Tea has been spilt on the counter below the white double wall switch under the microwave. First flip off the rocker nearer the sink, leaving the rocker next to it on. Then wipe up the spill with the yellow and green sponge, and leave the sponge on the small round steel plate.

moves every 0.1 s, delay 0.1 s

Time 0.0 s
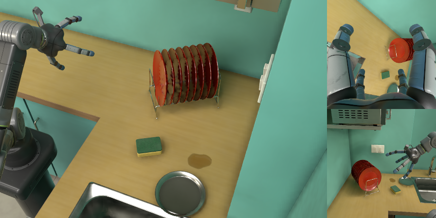C550 R422695487533566567586508450150t500414647i586500647m500586647r414500647e378716382

hold
Rt500508503i496500502m500496502r504500502
Rt500537510i481501507m500481507r519501507
Rt500569507i458503510m500458510r542502510
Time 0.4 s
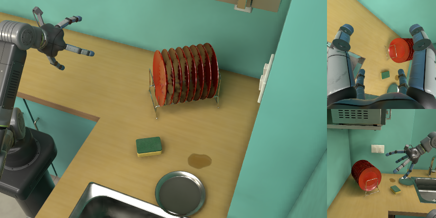C550 R422695487533566567586508450150t500416647i585500647m500585647r415500647e378716382

Rt500591489i447504507m499447508r553503507
Rt500578476i451503502m499451502r549502502
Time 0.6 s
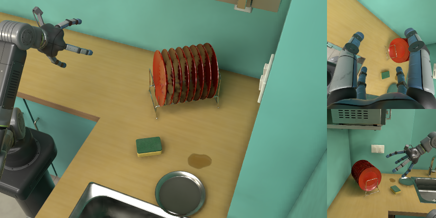C550 R422695487533566567586508450105t500449657i570501653m500569653r430501653e378716382

Rt500546478i469502499m499469499r531501499
Ri494501500m500489499r506500500
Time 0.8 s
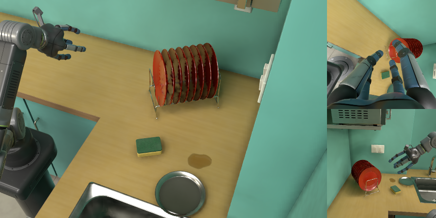C550 R422695487533566567586508450014t500507645i536504657m499537657r464503657e378716382

Rt500506495i497500499m500501500r503500499
Rt500499501i495498491m500489491r506499492
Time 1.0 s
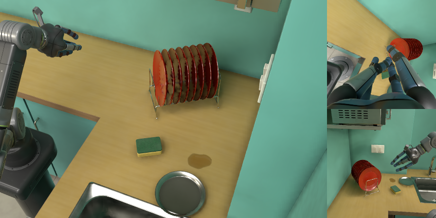C550 R422695487533566567586508450000t500521637i525504656m499529657r475503656e378716382

Rt500488507i492497474m501489473r508498473
Rt500483508i499496458m501491457r503498459
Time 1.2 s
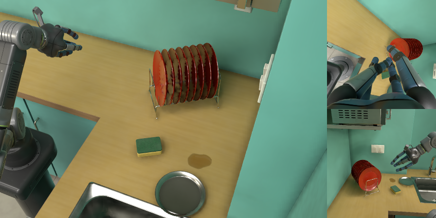C550 R422695487533566567586508450000t500521637i520503651m499525654r481502652e378716382

Rt500480510i506497463m501498459r495498462
Rt500483508m501495471r491499478
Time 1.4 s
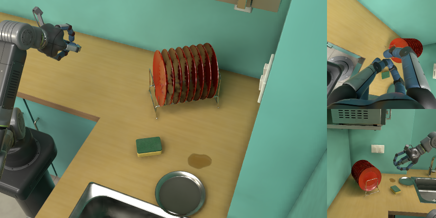C550 R422695487533566567586508450000t500520636i515501632m499528642r486501632e378716382

Rt500492503i504500492m500502487
Rt500496501i503500497m500503495r496500497
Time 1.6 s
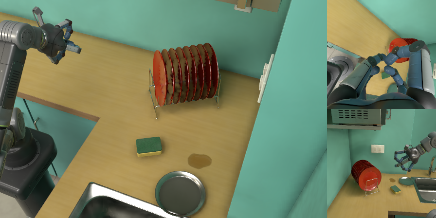C550 R422695487533566567586508450002t500503645i521500611m500521613r481500611e378716382

hold
R508501499500502499500t500499501i501500499m500500498
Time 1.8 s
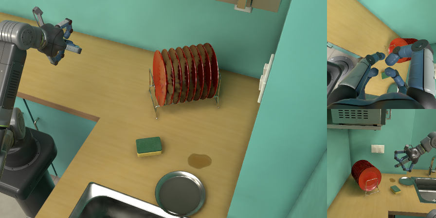C550 R422695487533566567586508450006t500501646i522500609m500523610r478500609e378716382

R521502497501504496500
R538505495501507493500
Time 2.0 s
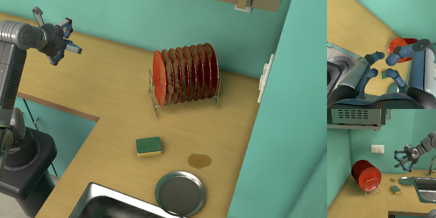C550 R423695487533566567586508450008t500500646i523500608m500524608r477500608e378716382

R553507493502510490500
R562508492501512488500
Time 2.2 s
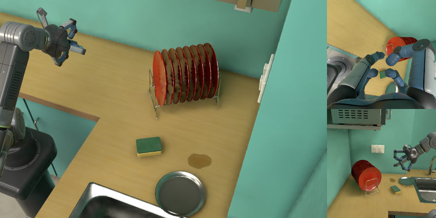C550 R428696486537565567585505447007t500500647i523500608m500523608r477500608e377716382

R567508491501513487500
R568508491499513486500
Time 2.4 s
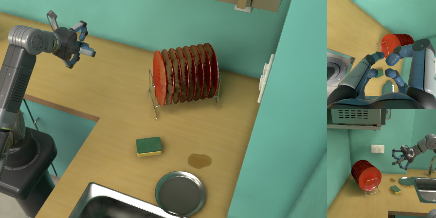C550 R438697485545561565581501442007t500500647i523500608m500523608r477500608e377717381

R569508491499513485500
R568508491498512485500
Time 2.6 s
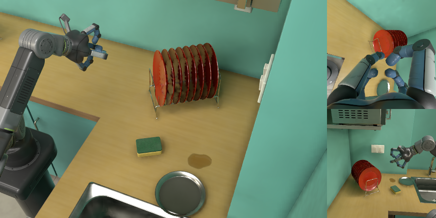C550 R449698483554558561577495436007t500500647i523500608m500523608r477500608e377716382

R568509490497512485500
R568509490496512485500
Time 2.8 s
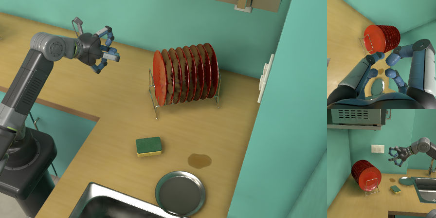C550 R461699482563554556572488431007t500500647i523500608m500523608r477500608e378715383

R569509490495513485500
R569509490495513485500
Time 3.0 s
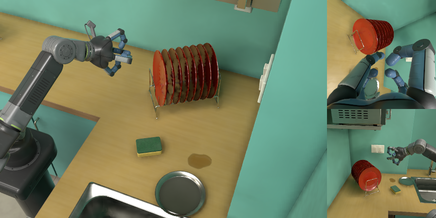C550 R472701480571549551566481427007t500500647i523500608m500523608r477500608e379713384

R569509490494513486500
R568509490493512486500
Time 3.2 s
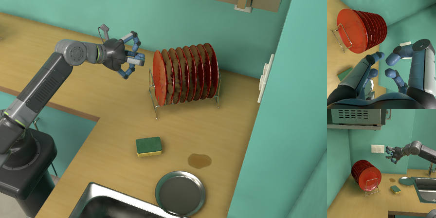C550 R487703478579544542557472422007t500500647i523500608m500523608r477500608e380708389

R568509490493512486500
R568509489493513486500
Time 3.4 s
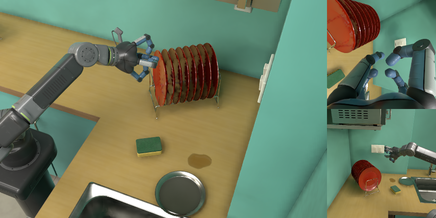C550 R496704476584540537551467421007t500500647i523500608m500523608r477500608e381705391

R569509489492513487500
R568509489492513487500e530484538
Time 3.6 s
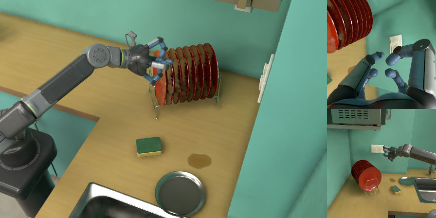C550 R507705474589535529543460419007t500500647i523500608m500523608r477500608e384701396

R569508489492513487500e539494535
R569509489492513487500e547506532
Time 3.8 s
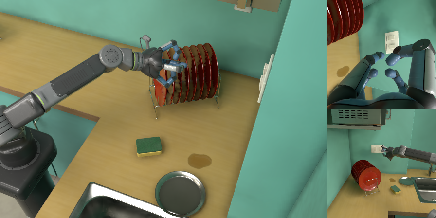C550 R519707472593530521534453418007t500500647i523500608m500523608r477500608e389698403

R569509490491514488500e552515530
R566509490492513488500
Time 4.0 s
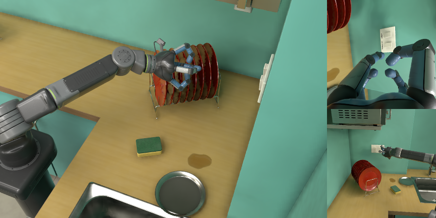C550 R533708469597523511522446419007t500500647i523500608m500523608r477500608e400699410

R562509491493513489500
R553508492494511491500
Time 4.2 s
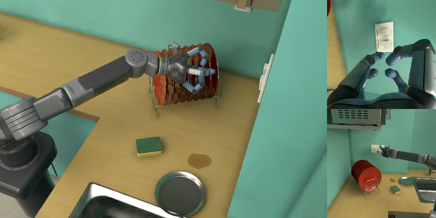C550 R541709468598519504515442420007t500500647i523500608m500523608r477500608e405701413

R543507494495509493500
R530505496496506495500
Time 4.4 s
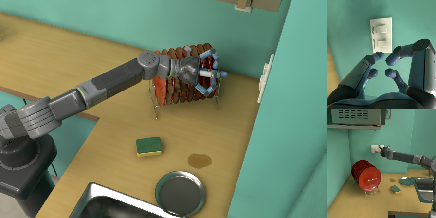C550 R551711466599513498506439421007t500500647i523500608m500523608r477500608e413706417

hold
R507501499499502498500
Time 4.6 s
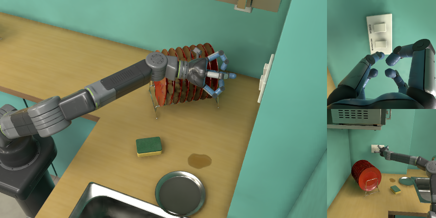C550 R557711465599510493501437423007t500500647i523500608m500523608r477500608e417709420

hold
hold
